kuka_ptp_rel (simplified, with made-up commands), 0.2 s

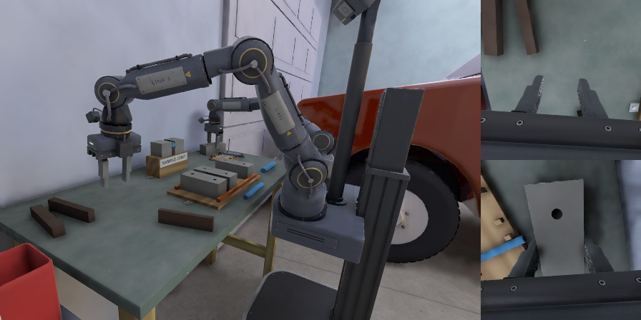R joints 5 61 14 37 -32 84 -69, 666 -252 869, 0 0 -100, 97 -26 0, 56. L joints 27 25 -6 72 -10 67 -38, 479 511 930, 13 -2 -99, -12 -99 0, 46. Torso joints 424. Base. Camera -53 894 1167, 41 -87 -27, -89 -44 7

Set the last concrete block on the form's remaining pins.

R: PTP_REL {A1 0.01, A2 -0.04, A3 0.00, A4 0.06, A5 0.00, A6 -0.03, A7 0.01}
R: GRIP(44.6)
L: PTP_REL {A1 4.77, A2 6.23, A3 0.53, A4 -11.96, A5 2.80, A6 4.25, A7 -6.35}
